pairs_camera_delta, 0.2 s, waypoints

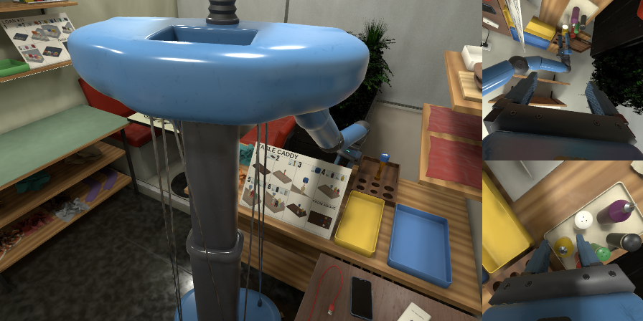R 486 50 1400, -32 89 33, -59 -46 66, 52. L 107 -285 1275, 82 54 17, 19 -55 81, 94. Base. Camera 915, 2 -83 -56

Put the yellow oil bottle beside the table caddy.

R: position x=+0 y=+0 z=+0 | L: position x=+0 y=+0 z=+0 | base forward=+0 left=+0 turn_left=+0.0
